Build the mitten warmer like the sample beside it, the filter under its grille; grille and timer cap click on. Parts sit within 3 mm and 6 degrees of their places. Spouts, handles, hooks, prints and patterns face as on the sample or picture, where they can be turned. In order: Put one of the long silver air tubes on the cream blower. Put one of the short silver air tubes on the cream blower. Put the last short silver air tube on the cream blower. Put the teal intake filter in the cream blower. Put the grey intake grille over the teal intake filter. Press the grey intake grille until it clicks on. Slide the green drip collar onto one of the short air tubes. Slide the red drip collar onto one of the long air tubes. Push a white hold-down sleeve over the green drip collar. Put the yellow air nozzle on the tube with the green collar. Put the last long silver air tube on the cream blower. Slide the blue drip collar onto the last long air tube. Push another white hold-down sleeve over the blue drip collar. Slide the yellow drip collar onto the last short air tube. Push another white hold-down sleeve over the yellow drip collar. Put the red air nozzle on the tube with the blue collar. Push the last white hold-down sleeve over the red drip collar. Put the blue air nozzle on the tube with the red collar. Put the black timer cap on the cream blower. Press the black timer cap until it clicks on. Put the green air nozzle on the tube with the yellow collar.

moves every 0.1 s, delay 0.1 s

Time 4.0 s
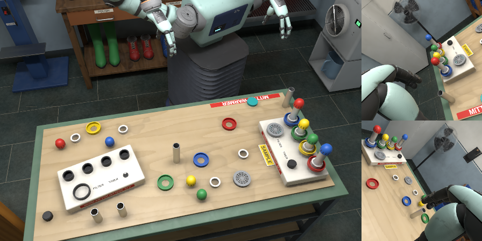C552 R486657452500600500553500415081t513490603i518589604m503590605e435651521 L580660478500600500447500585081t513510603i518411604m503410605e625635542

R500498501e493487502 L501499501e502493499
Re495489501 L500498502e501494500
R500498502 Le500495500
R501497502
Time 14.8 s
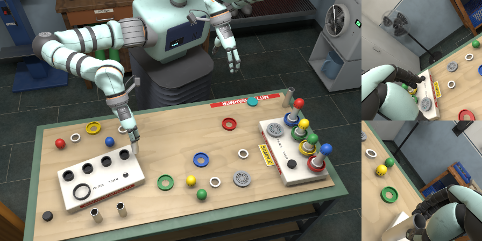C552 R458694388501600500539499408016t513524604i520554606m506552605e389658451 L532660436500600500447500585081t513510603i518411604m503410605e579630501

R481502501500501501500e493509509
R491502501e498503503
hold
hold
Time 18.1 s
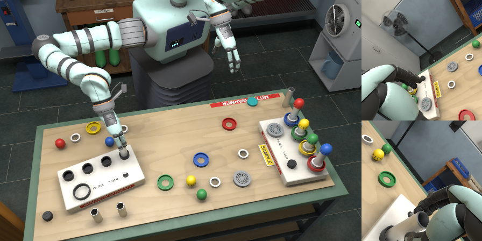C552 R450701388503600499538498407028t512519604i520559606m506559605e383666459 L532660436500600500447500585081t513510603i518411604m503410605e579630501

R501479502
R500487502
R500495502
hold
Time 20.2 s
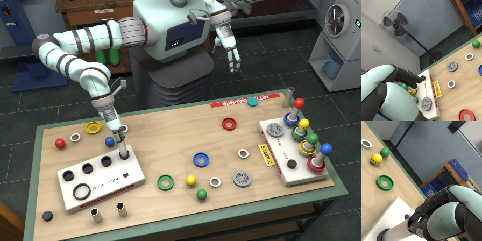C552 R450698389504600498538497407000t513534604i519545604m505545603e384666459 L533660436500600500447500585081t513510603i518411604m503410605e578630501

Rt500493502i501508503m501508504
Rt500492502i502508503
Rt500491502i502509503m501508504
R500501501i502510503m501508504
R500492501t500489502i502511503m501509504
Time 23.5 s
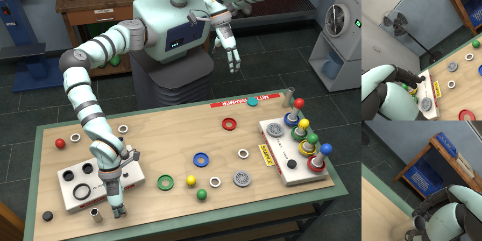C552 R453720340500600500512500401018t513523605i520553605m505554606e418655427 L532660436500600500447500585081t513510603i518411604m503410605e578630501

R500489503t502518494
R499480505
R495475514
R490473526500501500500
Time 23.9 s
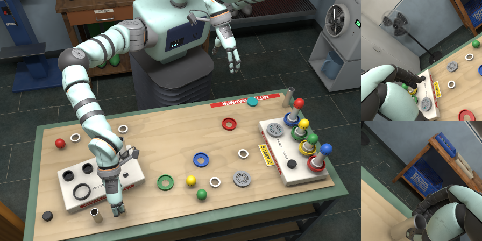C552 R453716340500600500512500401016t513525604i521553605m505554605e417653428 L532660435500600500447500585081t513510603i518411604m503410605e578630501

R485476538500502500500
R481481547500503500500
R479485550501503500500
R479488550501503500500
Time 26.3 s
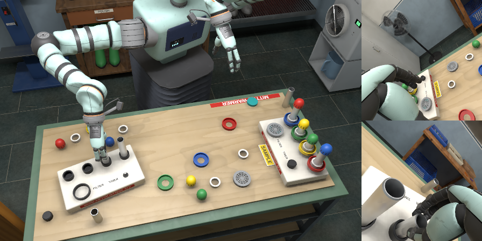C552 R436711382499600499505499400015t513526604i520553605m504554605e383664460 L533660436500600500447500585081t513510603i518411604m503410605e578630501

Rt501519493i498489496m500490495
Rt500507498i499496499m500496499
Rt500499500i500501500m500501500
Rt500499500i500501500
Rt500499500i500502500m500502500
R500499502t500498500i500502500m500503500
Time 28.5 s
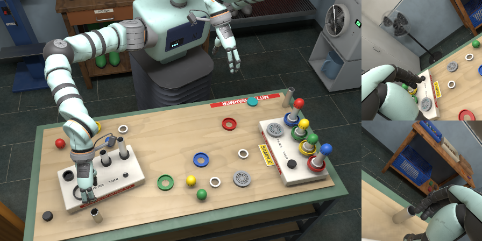C552 R434708344500600501497501400033t512517604i520562606m505562605e406654435 L532660436500600500447500585081t513510603i518411604m503410605e579630501

R500510485499501501500e521503486
R499505495e512501493
hold
hold
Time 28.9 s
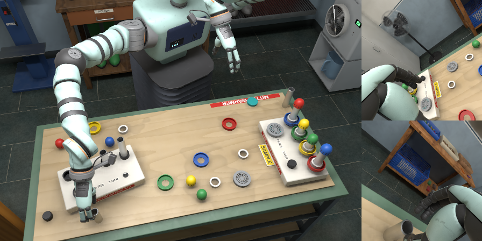C552 R434713335500600501495501400033t512517604i520562606m505562605e414655429 L532660435500600500447500585081t513510603i518411604m503410605e579630501

hold
R501506501
R502513501499500500500t500503500i500496500m501497500
R502514501t500505500i500494500m501495500
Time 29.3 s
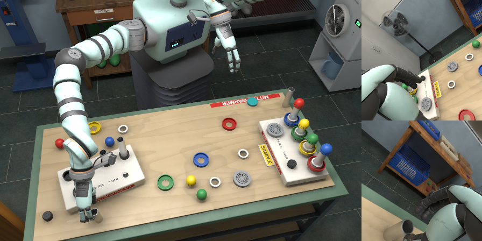C552 R434714335500600500495500400033t512517604i520562606m505562605e414655429 L532660436500600500447500585081t513510603i518411604m503410605e579630501

R501513502i500494500m500495500
R500506503t500504500i499494500m500495500
R500500503t500504500i500494500m500495500
Rt500504500i500494500m500495500
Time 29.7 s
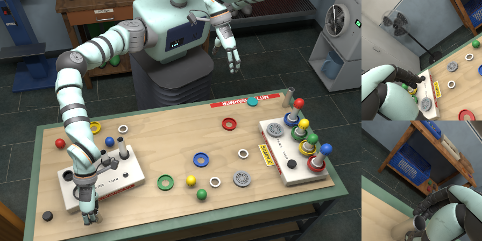C552 R435720335500600500495500400023t512521604i520556606m505557605e414657428 L532660435500600500447500585081t513510603i518411604m503410605e579630501

Rt500499500i500499500m500494500
Rt501503499i499497499m500498499
Rt501511497i499494498m500496498
Rt502518495i499492497m499495497
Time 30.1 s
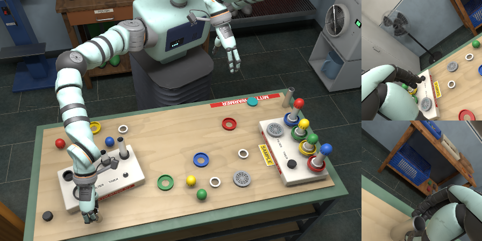C552 R435720335500600500495500400019t513521605i520553606m506552606e414657428 L532660436500600500447500585081t513510603i518411604m503410605e579630501

hold
Ri498492497m500493497
Ri498491497m500493497
Rt501516495
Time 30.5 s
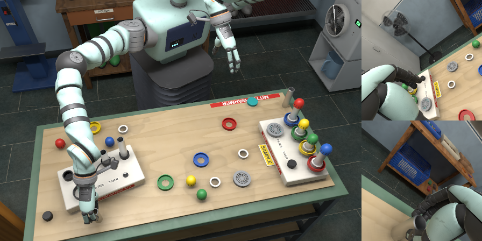C552 R435720335500600500495500400016t513524604i521552605m505553605e414657428 L532660436500600500447500585081t513510603i518411604m503410605e579630501

hold
Rt501517495
Rm500492497
R501493503i498490497
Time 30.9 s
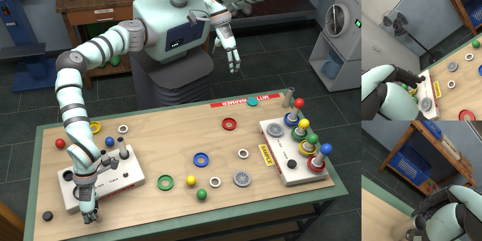C552 R435720335500600500495500400016t513524604i520552605m505553605e414657428 L532660436500600500447500585081t513510603i518411604m503410605e579630501

R501484503500501500500
R499475506500502500500
R497466512500504500500
R493465523500506500500
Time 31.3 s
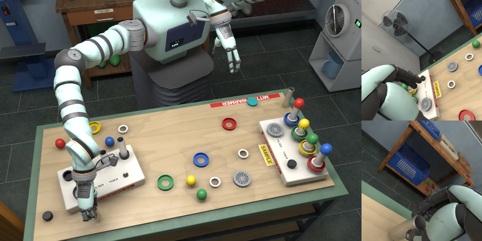C552 R434714336500600500493500400016t512524604i520552605m505553605e413655430 L532660435500600500447500585081t513510603i518411604m503410605e579630501

R488473538500507500500
R484482548501508500500
R482488551501509500500
R483494551501509500500
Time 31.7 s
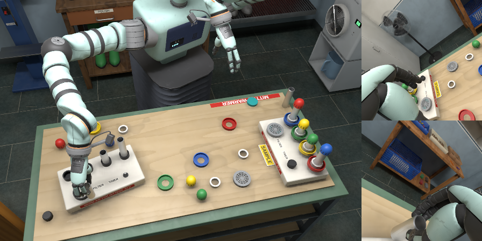C552 R429703351500600499483499402016t512524604i520552605m505553605e399653441 L532660436500600500447500585081t513510603i518411604m503410605e578630501

R484497550501508500500
R487500542501506500500
R492505528501504500500e487514517
R496506515
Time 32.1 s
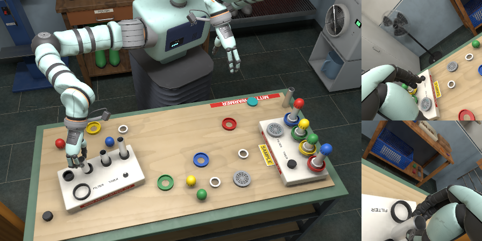C552 R422702371500600499471499404016t512524604i520552605m505553605e386661456 L532660436500600500447500585081t513510603i518411604m503410605e579630501

R499502506
hold
R500498502
hold
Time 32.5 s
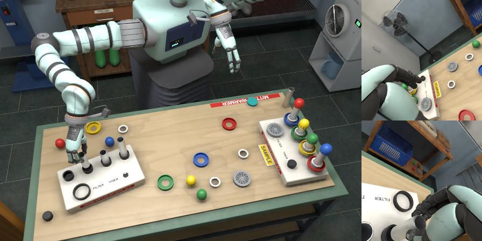C552 R421704374500600500470500405016t512524604i520552605m505553605e384664458 L532660435500600500447500585081t513510603i518411604m503410605e579630501

R500500502t502524491i498487495m499489495
R500504501499500500500t503526490i497486495m499488495
R500507501t503526490
R500508502i497486495m500487494
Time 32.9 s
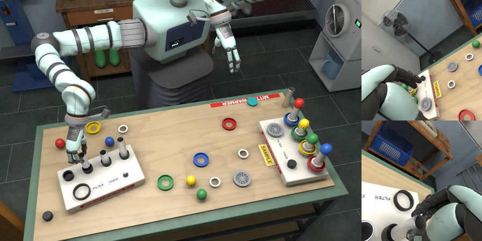C552 R421705375500600499470499405015t512524604i521551605m505553605e384664458 L532660436500600500447500585081t513510603i518411604m503410605e579630501

R500508502
R500509502
R500512502
R500513501
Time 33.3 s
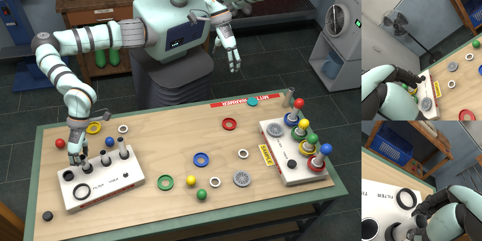C552 R421708375500600499470499405015t512524604i521552606m505553605e384663459 L533660436500600500447500585081t513510603i518411604m503410605e579630501

R499510502
hold
R499504503
hold
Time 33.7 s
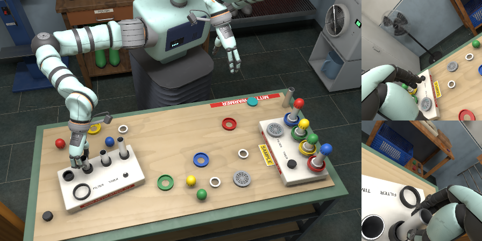C552 R421712374500600499470499405015t511525604i521552606m505552605e384663458 L533660436500600500447500585081t513510603i518411604m503410605e578630501

R499503502i497484494
Rt502513496i498492497m500493497
Rt500501500i499500500m500499500
Rt500499500i499501500m500501500
Rt500499500i500501500m500502500
Rt500498500i500502500m500502500
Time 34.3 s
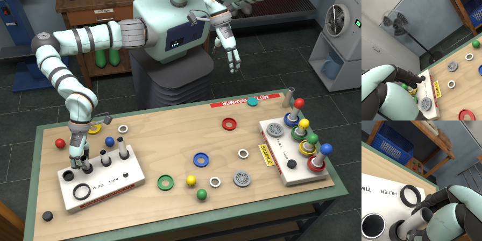C552 R421713374500600499470499405018t511523604i521554606m506553605e384663458 L532660436500600500447500585081t513510603i518411604m503410605e578630501

Rt500498500i500502500m500503500
Rt501496500i499506499m500504500
Rt501497500
Rt501499500i499503499
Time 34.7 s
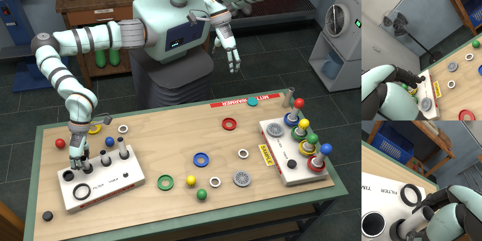C552 R421713375500600499470499405024t511520604i521557606m506557605e384663459 L532660436500600500447500585081t513510603i518411604m503410605e579630501

Rm500501500
R501493502i500499500m500501500
R501483503
R500477503
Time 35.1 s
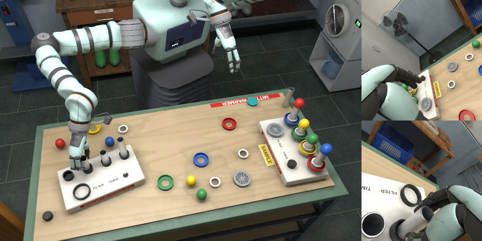C552 R421712375500600499470499405027t512519604i520560605m506559605e384663459 L532660436500600500447500585081t513510603i518411604m503410605e579630501

R500476503
R500481502
R500490502
hold
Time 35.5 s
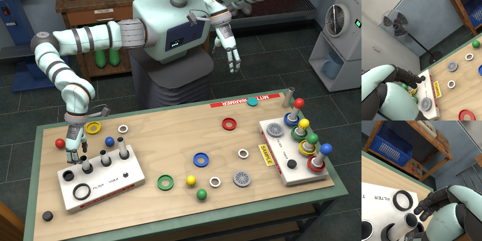C552 R421703375500600499470499405027t512519604i520559605m506559605e384663459 L532660436500600500447500585081t513510603i518411604m503410605e579630501

hold
Rt500502500i500498500m500498500
Rt500508500i500492500m500492500
Rt500505500i500495500m500496500
Rt501512497i499495499m499495498
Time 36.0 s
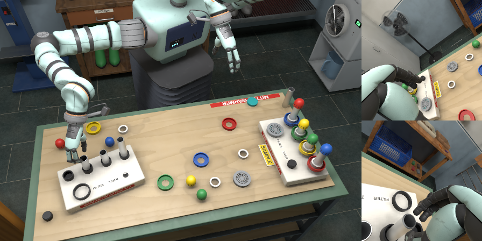C552 R421703375500600499470499405023t512522604i521557605m506557605e384663459 L532660436500600500447500585081t513510603i518411604m503410605e579630501

Rt501500500i499498500m500498500
Rt500501501i500496501m500496501
hold
Rt500502501i500496500m500496500
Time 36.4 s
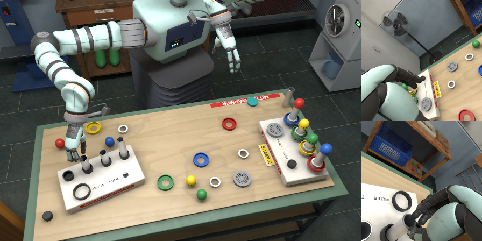C552 R421703375500600499470499405012t513527604i520552605m505552605e384663459 L532660436500600500447500585081t513510603i518411604m503410605e579630501

Rt501509498i499494498m500495498
Rt503525490i497487495m499488494
R500499501t500501500i500501500m500501500
R500503501m500504502
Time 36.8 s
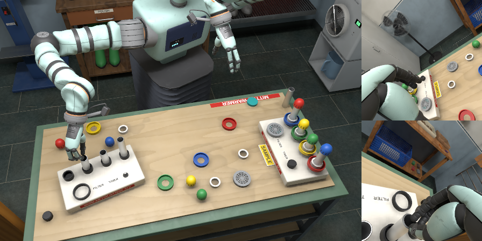C552 R421703375500600499470499405000t514536602i519544604m505545603e384663459 L532660436500600500447500585081t513510603i518411604m503410605e579630501

R501507502e500503499
R500511502t499493502
R499515500t499491503
R500514500500500499500t500492502
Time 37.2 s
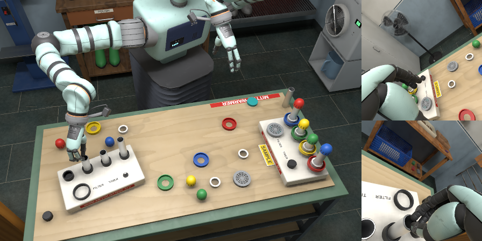C552 R421705375500600499470499405001t513535603i520548605m505548605e384664459 L533660436500600500447500585081t513510603i518411604m503410605e578630501

R500512500t501493502
R500512501t501492503i501502501
Rt502491503m501498500
Rt502489503i501503501
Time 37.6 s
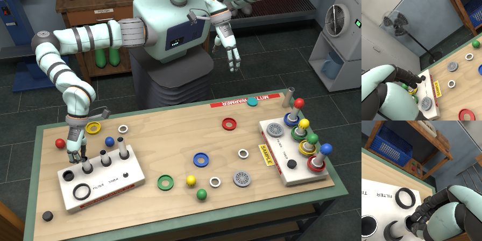C552 R421707376501600498470499405002t511535603i520547605m505550606e384664459 L533660437500600500447500585081t513510603i518411604m503410605e578630501

Rt502488503
R501510499t503487504m500497499 L500500499
R501499499t503487504m500497499 L507501502
R501488500t503483503i501507501m500500498 L516503506
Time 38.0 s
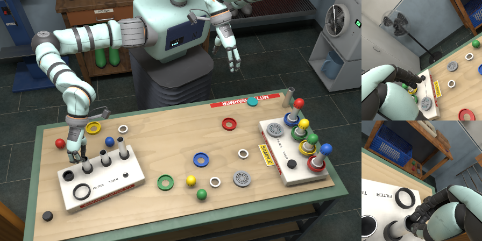C552 R421707375500600499469499405002t512534603i520547605m505550606e384664459 L533660436500600500447500585081t513510603i518411604m503410605e579631501

R502480501t503478501i501515501m500508499 L529506512
R505475506t500487499i500515500m500515500 L539508521
R517473513499498500500t498491498i499515499m500518501 L545510525
R529474518499494500500t498493499i499513500m500517501 L547512524e538516526
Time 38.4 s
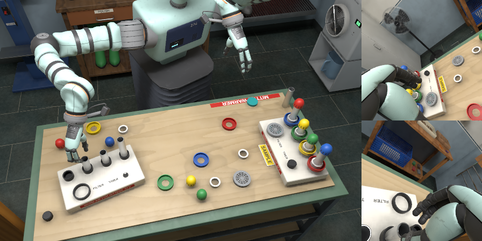C552 R422701375501600499470500405031t515513606i521559606m505556605e384663459 L545664440500600500447500585081t513510603i518411604m503410605e590633508

R538481522500490500500t499495499 L547513521e535518527
R544489524501488500500m500505500 L547514520e532517531
R547495525500486500500 L547513521e529516535
R547499526500485500500 L548513521e526518536
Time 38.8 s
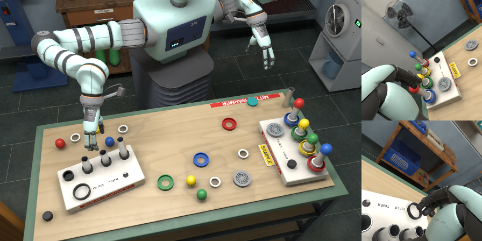C552 R437692384501600499483499402052t513507605i520572606m506572606e385661457 L566670450500600500447500585081t513510603i518411604m503410605e607640521

R547502527501484500500 L548513522
R548504527501483500500 L547513522
R548505527500482500500 L547513521
R547507526500482499500 L547512521
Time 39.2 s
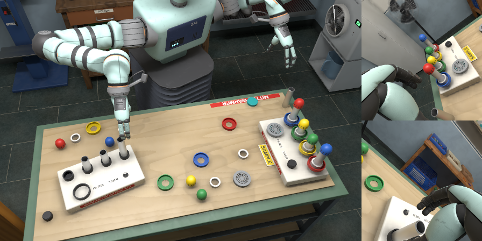C552 R458694395500600499507499400052t513507604i520572606m506572605e389657452 L587677459500600500447500585081t513510603i518411604m503410605e617648540

R546508525501481499500 L545512521
R546508525501481499500 L540511519
R545509525501481500500e526483480 L531508514
R544510525501481500500e529481481 L521505510
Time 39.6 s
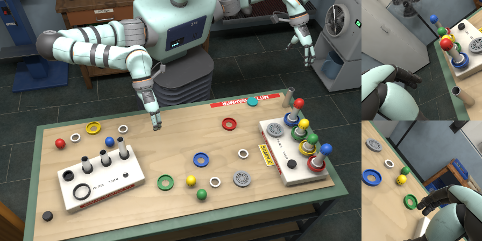C552 R479697406500600499534499406052t513507604i520572606m506572605e397652444 L607683468500600500447500585081t513510603i518411604m503410605e621653557

R544509524500481499500 L510502505
R544510524500481499500
R543511524501482499500 L499498501
R543511524501482499500
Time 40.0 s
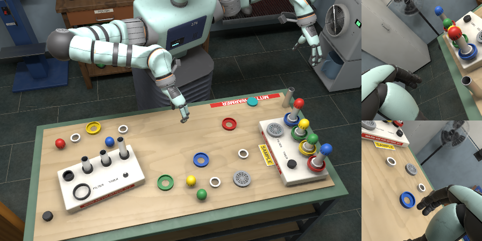C552 R499702417500600499560499420052t513507604i520572606m506572605e411644436 L613684471500600500447500585081t513510603i518411604m503410605e621654561

R543510524500481499500
R544510524500481499500
R545511524501481499500e547498486
R545512525501481499500
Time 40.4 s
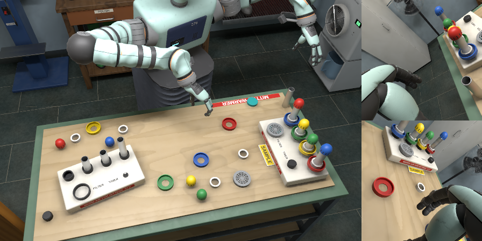C552 R518707428500600499580500439052t513507604i520572606m506572605e429641428 L613684471500600500447500585081t513510603i518411604m503410605e621654561

R545512525500481499500
R546511525500482499500
R546511525500483499500
R546512525500483499500
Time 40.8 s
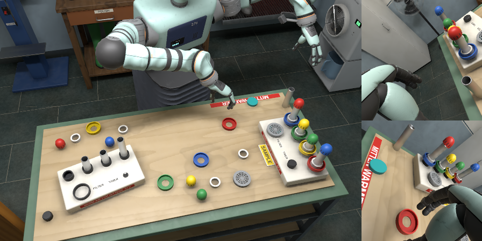C552 R539713438499600500593501464052t513507604i520572606m506572605e451643424 L613684471500600500447500585081t513510603i518411604m503410605e621654561

R546512525500483499500e549514502
R545512525500484499500e547514505
R543513524501486499500e545519507
R539514521501488498500e539519508
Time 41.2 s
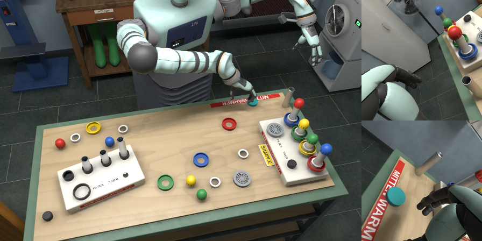C552 R559718450499600500599501489052t513507604i520572606m506572605e472648425 L613684471500600500447500585081t513510603i518411604m503410605e621654561

R527514515500491498500e528518506
R515511509500494499500e518517503
R506507504500497499500e509511501
Re503505500
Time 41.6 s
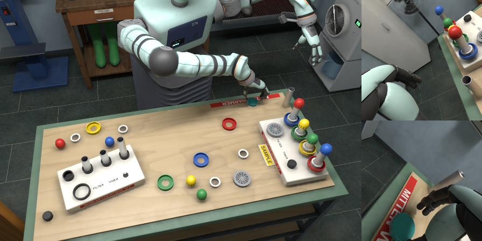C552 R572725457499600501600501503052t513507604i520572606m506572605e485655428 L613684471500600500447500585081t513510603i518411604m503410605e621654561

hold
hold
hold
hold
R498499499 L498498500
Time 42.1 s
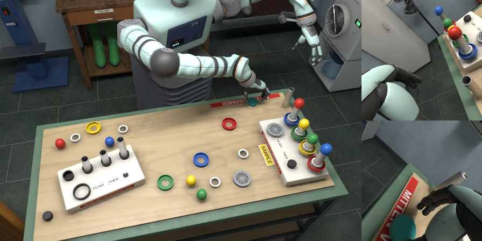C552 R572725457500600500600500504052t513507604i520572606m506572605e485655428 L613684471500600500447500585081t513510603i518411604m503410605e621654561

R497499498 L497497500
hold
hold
hold
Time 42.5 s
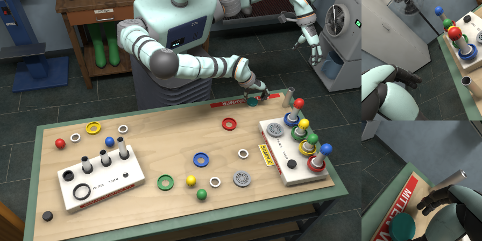C552 R572726456500600500600500504052t513507604i520572606m506572605e485655428 L612684471500600500447500585081t513510603i518411604m503410605e621654561

R498501503
R497503504
R497504504
R497505504t500504500i500499500m500497500
